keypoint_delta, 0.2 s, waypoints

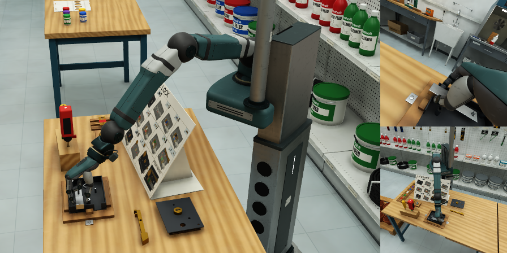R -315 1029 1358, 4 94 -35, -97 -5 -24, 9, tips 15 30 124, 15 63 125, 7 45 63. Base. Camera 1080, 2 48 87, 100 -3 0

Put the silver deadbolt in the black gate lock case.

R500501500492500498510501502t503530487i506469486m500500500 B500500500
